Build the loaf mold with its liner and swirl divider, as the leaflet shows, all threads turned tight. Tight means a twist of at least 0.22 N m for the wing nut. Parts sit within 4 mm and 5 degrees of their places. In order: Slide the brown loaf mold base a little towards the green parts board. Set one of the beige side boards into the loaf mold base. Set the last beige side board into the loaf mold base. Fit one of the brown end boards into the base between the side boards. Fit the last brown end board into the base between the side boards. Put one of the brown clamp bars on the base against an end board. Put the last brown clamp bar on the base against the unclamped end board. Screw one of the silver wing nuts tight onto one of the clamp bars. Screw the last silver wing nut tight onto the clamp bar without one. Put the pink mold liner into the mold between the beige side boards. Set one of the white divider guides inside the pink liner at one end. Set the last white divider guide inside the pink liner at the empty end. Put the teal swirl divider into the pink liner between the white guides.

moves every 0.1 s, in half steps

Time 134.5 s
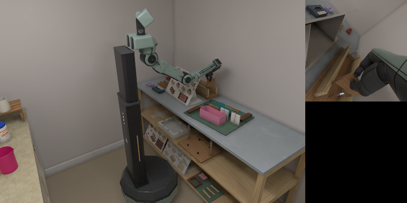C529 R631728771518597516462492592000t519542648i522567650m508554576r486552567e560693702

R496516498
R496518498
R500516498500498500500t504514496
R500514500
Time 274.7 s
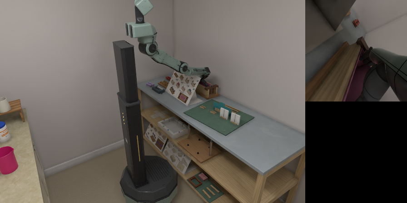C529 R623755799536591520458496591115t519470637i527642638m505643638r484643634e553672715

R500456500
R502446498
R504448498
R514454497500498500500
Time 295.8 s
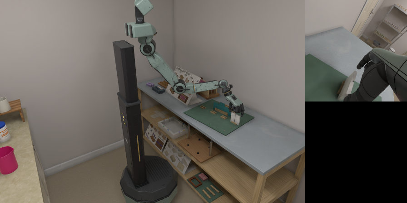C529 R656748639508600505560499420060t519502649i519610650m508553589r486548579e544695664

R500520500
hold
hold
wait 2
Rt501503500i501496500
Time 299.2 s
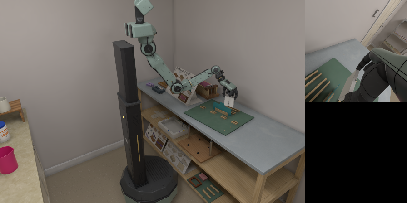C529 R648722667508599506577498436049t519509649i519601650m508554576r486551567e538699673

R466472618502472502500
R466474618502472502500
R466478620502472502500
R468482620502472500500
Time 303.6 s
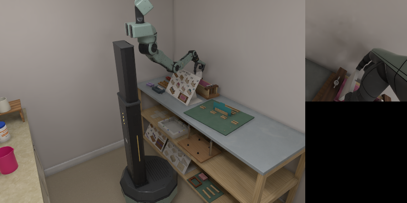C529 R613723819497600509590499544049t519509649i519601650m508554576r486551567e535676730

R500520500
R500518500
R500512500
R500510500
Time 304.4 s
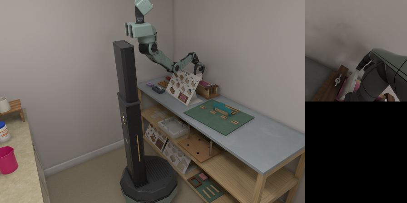C529 R613728819497600509590499544049t519509649i519601650m508554576r486551567e535676730

R500512502502500500500
R500528502504500502500
R498536500506500502500
R500534502506500502500
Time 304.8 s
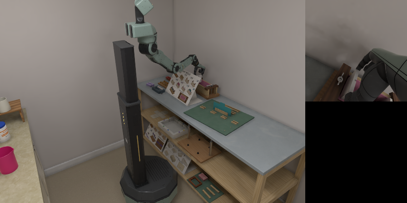C529 R613734819496599512590499544049t519509649i519601650m508554576r486551567e535677729

R498534502
R498534500
R498536500500500498500
R500532502
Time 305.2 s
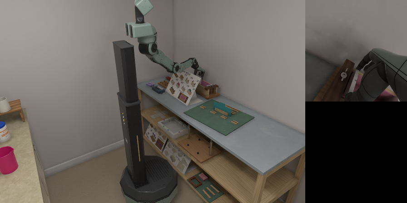C529 R613742820495599512590499544049t519509649i519601650m508554576r486551567e536676729

R500522502
R500512500498500500500
R500510500
R500508500
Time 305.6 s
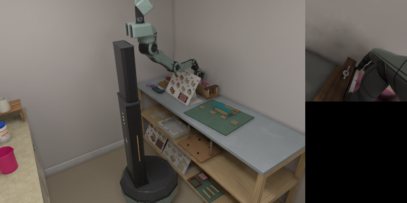C529 R613745820495599511590499544049t519509649i519601650m508554576r486551567e536675731

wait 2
Rt500508500i501492500
Rt499500500i500499500
Rt500499500i500501500
hold
Rt500499500i500501500
hold
Rt500495500i500505500m500500501r500500501
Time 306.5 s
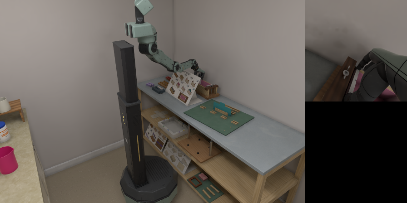C529 R613745820495599511590499544052t519507649i519603650m508554576r486551567e536674731

Rt500494500i500506500m500499506r500498506
Rt500494500i500504500m500500507r500497508
Rm500500507r500497508
R498490500m500500507r500499506
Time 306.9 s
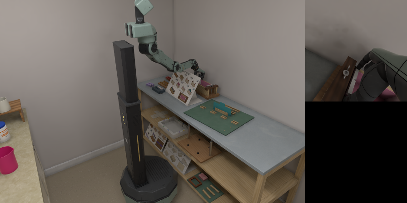C529 R613745820495599511590499544060t519502649i519608650m508553583r487548575e536674731

R498470500t501498500m500499506r500500504
R500466502t500502500r500501503
R502480500t500503500
Rr500500501
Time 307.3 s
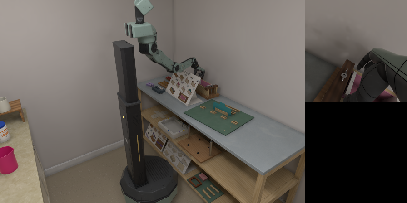C529 R613740820496599511590499544059t519502649i519608650m508552589r487549579e536676730

Rt500502500
R500500502
hold
hold
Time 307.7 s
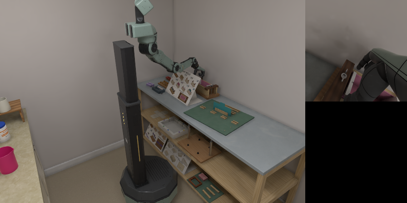C529 R613740820495599511590499544058t520504649i519608650m508552589r487548580e536676730

hold
R500500502
hold
hold
hold
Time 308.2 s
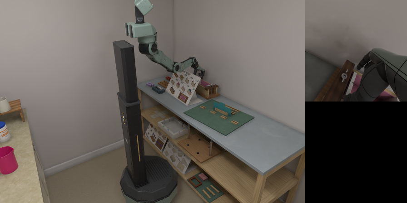C529 R613740820495599511590499544058t520504649i519608650m508552589r487548580e536675730

Ri501501500m500500501
Rt500496501i503505501m499501514
Rt500490500i507511500m498512537
Rt500486499i508510500m499546554
Rt500488498i508510499m501562543
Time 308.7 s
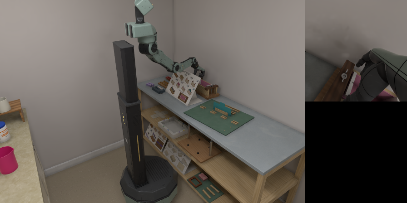C529 R613740820495599511590499544080t519494649i526618650m506567630r487548580e536676730

Ri505507499m502552519
Rm502529502
Rm501515500
hold
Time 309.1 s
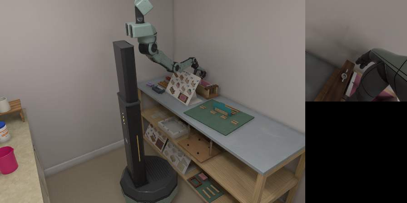C529 R613740820495599511590499544115t519487647i531626649m508622649r487548580e536676730

hold
hold
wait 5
R500496496t500502501i500498501
R504480480t500509502i500494501m500496500
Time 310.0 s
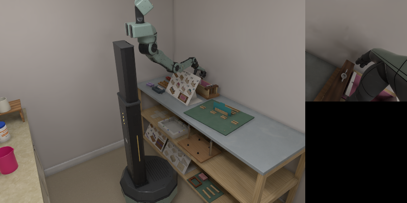C529 R613739819496599511590499544115t519488648i531624649m508626650r487548580e535676730

R509466461500498498500t500512501i500490501m500493500
R516468431498496498500t500513501i500490500m500490500
R520476407498496498500t500510500m500490500
R523484392498496498500t500509500i500494499m500489500
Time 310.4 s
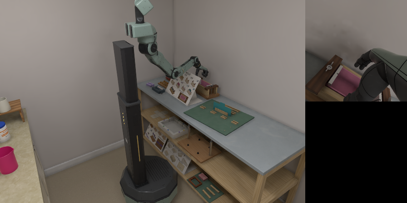C529 R617733803498599511589497546090t519504649i531612650m508614650r487548580e533686720

R528488382496496500500t500510500i500492500m500489500
R528490380496496500500t500510500i500490500m500489500
R526492382498494498500t500509500i500490500m500489500
R523494388498494498500t500508500i500490500m500489500
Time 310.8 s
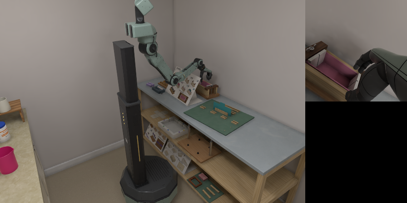C529 R622731777500600510587496549065t519515649i530599650m508599650r487548580e531695705

R523496394496496500500t500508500i500490500m500489500
R522496403496496500500t500508500i500489500m500490500
R521496413t500509500i500489500m500490500
R519498419498498500500t500510500i500489500m500490500
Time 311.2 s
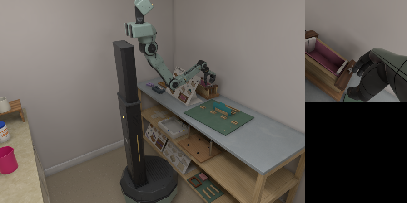C529 R627729756500600508586495552041t519526649i531585650m508586650r487548580e531699694

R519498421498496498500t500510500i500489500m500489500
R517498413496496498500t500511500i500493500m500494500
R520496405t500505500i500494500m500494500
R523498394498496500500t500501499i500498499m500499499
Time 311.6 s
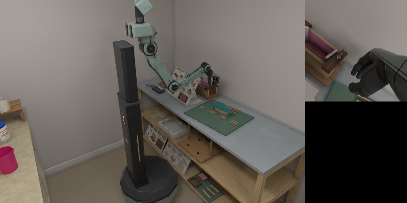C529 R631729736502600507584495554021t519536649i531576650m508576650r487548580e530702686

R526502382498494498500t500504499i500495499m500496499r500500499
R528502376498496498500t500502500i500499500m500498500r501500500
R526502376496496498500r500500501
R526506378496496498500r500500501
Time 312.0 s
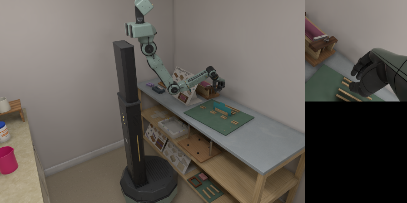C529 R636729708504600505582494557017t519538649i531574650m508574650r487548580e532702676

R526512380498496498500
R523524390498496498500
R520538407498496498500
R513544441498498498500
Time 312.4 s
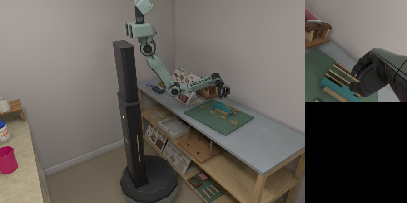C529 R641736686505600505580493560017t519538649i531574650m508574650r487548580e534701666

R506540472
R501526492
hold
hold
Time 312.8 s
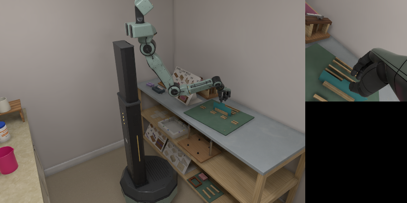C529 R642740684506600504580493560017t519538649i531574650m508574650r487548580e533702665

hold
hold
hold
R500510502
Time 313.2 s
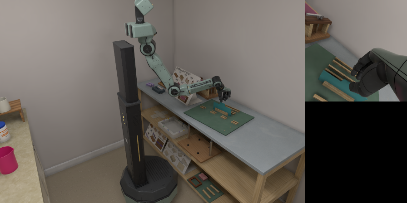C529 R642740684506600504580493560017t519538649i531574650m508574650r487548580e533702665

R500522502
R500532500
R500536500
R500530500
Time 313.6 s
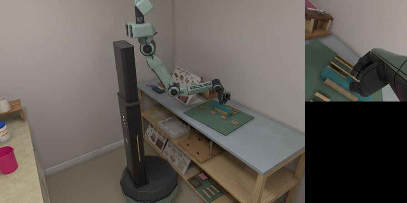C529 R642748684505600504580493560017t519538649i531574650m508574650r487548580e532702665

R500522500
R500512500
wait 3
R500500500
hold
R500500498
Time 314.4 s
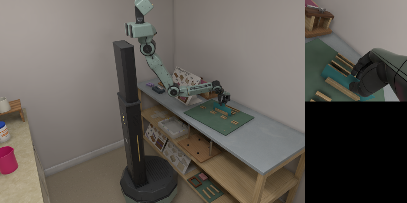C529 R642750684506600504580493560017t519538649i531574650m508574650r487548580e532702665

hold
R502500500
hold
hold
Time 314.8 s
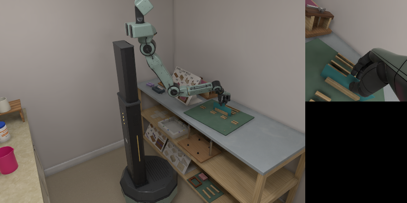C529 R642750684506600504580493560017t519538649i531574650m508574650r487548580e532702665

Rt500505500i500496500m500496500
Rt500506500i500494500m500495500
Rt500506500i500494500m500495500
Rt500506500i500494500m500495500
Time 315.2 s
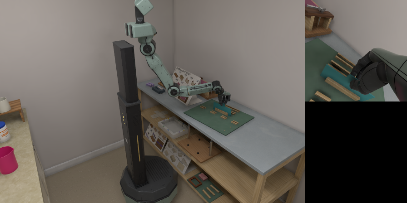C529 R642750684506600504580493560006t520544649i531568650m508569650r487548580e532702665

Rt500506500i500494500m500495500
Rt500506500i500494500m500494500
Rt500504499i500497499m500499499r500500499
Rt501510496i499496497m499497497r500500497
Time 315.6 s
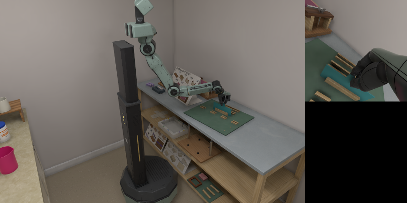C529 R642750684506600504580493560000t519546650i531565651m508565650r487548580e532702665

R500492500t502516493i498494496m499495496r500500496
R500472500i498492497m499494497r500500496
R500456500m500493497r500500496
R498452500i498491497r500500497
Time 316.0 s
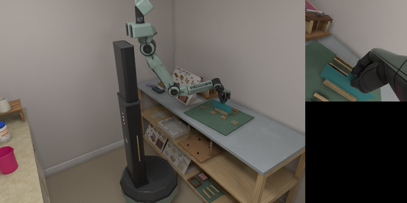C529 R642743684506600504580493560000t520548648i531564650m508565649r487548574e533702665

R498464500r500500497
R500484500r500501497
hold
Rt502515495i498493497r500501497
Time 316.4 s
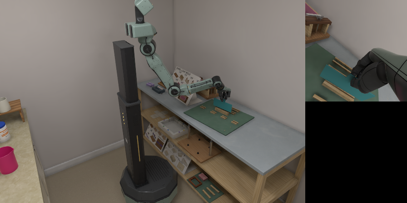C529 R642740684506600504580493560000t520547648i531564650m509565649r487549571e533702665

hold
R500486504r500501497
R499462508
R496442530
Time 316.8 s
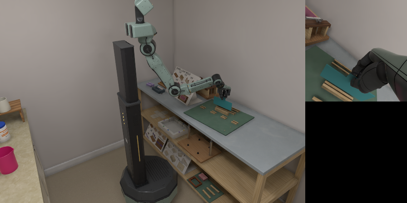C529 R642734685506600504580493560000t519548648i530564650m508565649r487550568e534701665

R489436563500504500500r499501499
R482440593500506500500
R479452611500506500500
R480462619500504500500
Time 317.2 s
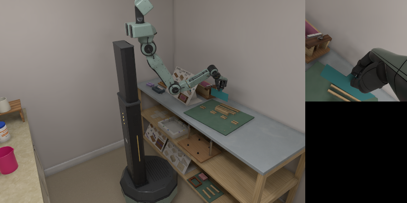C529 R638722707506600504582492556000t520548648i530564650m509565649r486551567e534701673

R480468619500504500500
R480472619500506500500
R480474619500506500500
R480474621502506500500
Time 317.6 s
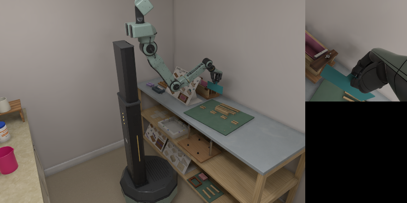C529 R634716733506600503585493553000t519548648i530564650m509565649r486551567e534700684

R478478621502506500500
R478480621500506500500
R478484621500506500500
R480484621502506498500
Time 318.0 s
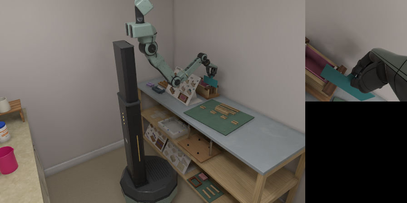C529 R630712760506600503587493548000t519548648i530564650m509565649r486551567e536695698

R480486621502506498500
R478490621500506498500
R478494623500506498500
R481508613502504500500
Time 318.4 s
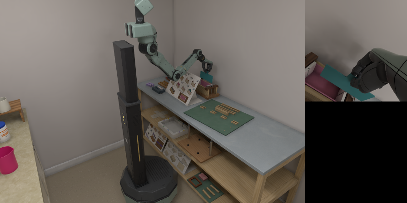C529 R625711787507600503589493544000t520548648i530564650m509565649r486551567e536688713

R484526595502504500500
R489538565
R496536530502502498500
R500528506
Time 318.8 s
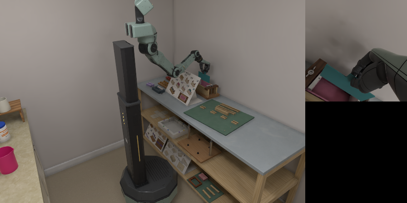C529 R623718799507600503590493542000t520548648i530564650m509565649r486551567e536683721

hold
hold
hold
hold
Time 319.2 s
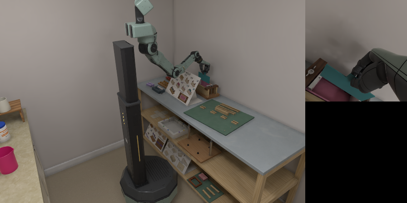C529 R623719799507600503590492542000t520548648i530564650m509565649r486551567e535684720

R498506500496498496500
R496512500493496493500
R496512500494498496500
R500510500
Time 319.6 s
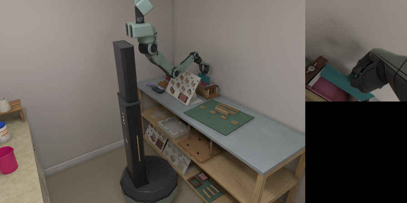C529 R623721799510599500590491544000t520548648i530564650m509565649r486551567e534685721

R500510500
R500508500
R500504502
R498502504
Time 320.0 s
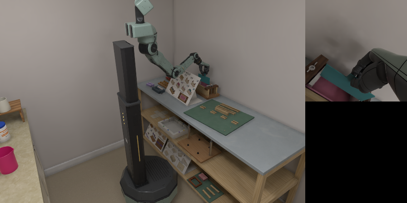C529 R623723800510600500590491544000t520548648i530564650m509565649r486551567e534685721

R498502502
R500504500
R502506496502500500500
R502506494504500502500
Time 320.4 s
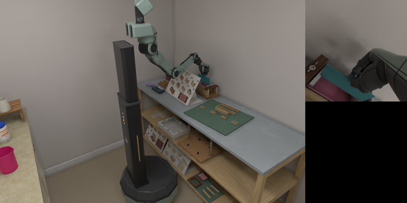C529 R623724799510600501590491544000t520548648i530564650m509565649r486551567e534685720

R502506494506500502500
R502506496
R500504498502500502500
hold
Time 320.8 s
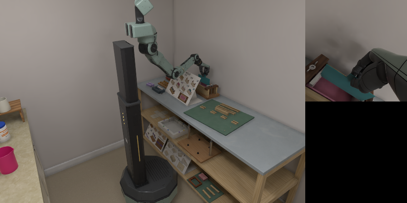C529 R623725799508600503590491543000t520548648i530564650m509565649r486551567e534686719

hold
hold
R500518498
R500538500
R500550500
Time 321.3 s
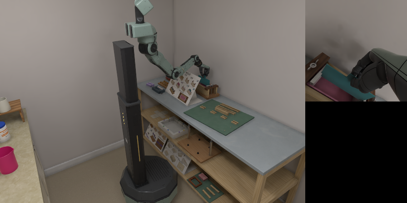C529 R623730799508600503590492543000t519548648i530564650m509565649r486551567e534686719

R500552500
R498552500
R498546500
R500534500
